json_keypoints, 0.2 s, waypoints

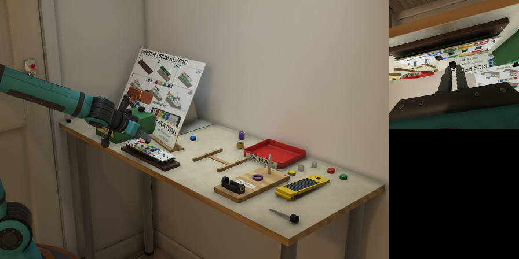R 504 -190 76, 80 -9 -60, 12 99 0, 12. Base. Camera -677 -1452 737, 71 62 -35, 66 -75 -1
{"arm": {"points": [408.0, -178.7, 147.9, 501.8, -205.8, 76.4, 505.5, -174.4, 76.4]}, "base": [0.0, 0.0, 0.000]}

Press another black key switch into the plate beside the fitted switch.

{"arm": {"points": [407.4, -178.7, 142.9, 501.9, -200.0, 71.4, 504.2, -179.8, 71.4]}, "base": [0.2, 0.0, 0.000]}
